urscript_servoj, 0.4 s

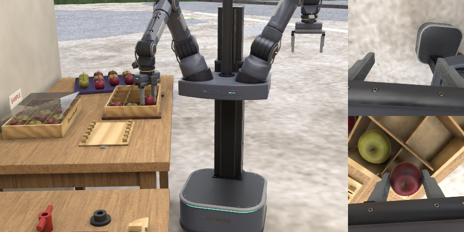R joints -14 45 -28 80 -1 56 115, 553 -251 67, 0 0 -100, -86 50 0, 54. L joints -17 -20 -31 110 -30 84 -11, 253 401 251, 0 0 -100, 0 -100 0, 110. Torso joints 522. Base. Camera 2260 348 578, -91 -26 -31, -27 96 -3
servoj([-0.2450, 0.7936, -0.4808, 1.3959, -0.0145, 0.9713, 2.0063]) # right
rq_move(130) # right
servoj([-0.2909, -0.3572, -0.5404, 1.9207, -0.5261, 1.4611, -0.1880]) # left
rq_move(0) # left
set_torso([0.522])
set_base([0.000, 0.000, 0.0000])

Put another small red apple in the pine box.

servoj([-0.2371, 0.8080, -0.4782, 1.4079, -0.0106, 0.9444, 2.0035]) # right
rq_move(145) # right
